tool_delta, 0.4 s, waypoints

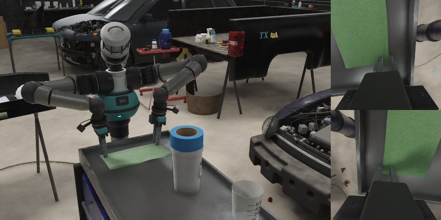R -273 700 1320, 5 100 8, 46 5 -89, 20. L -50 700 1429, -11 99 1, -45 -6 89, 17. Camera 1828, 0 36 93, 100 1 0

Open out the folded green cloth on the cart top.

R500508501508500501490 L500491500492500499491
